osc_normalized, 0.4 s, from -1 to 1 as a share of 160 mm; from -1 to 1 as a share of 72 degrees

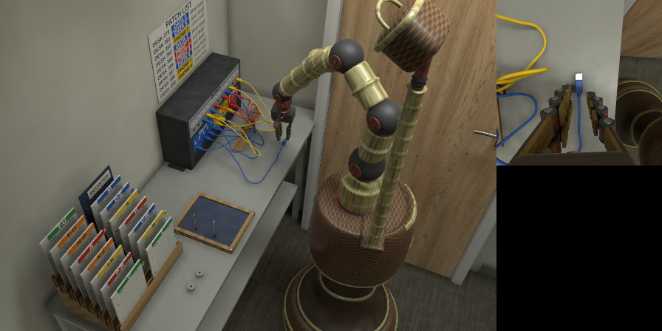R 372 -338 865, -3 -20 -98, -99 11 1, 24. Camera 165 1292 2308, 16 -69 -71, -98 -22 0

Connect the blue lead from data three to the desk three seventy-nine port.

[-0.003, -0.003, -0.230, 0.004, -0.003, 0.006, 0.64]
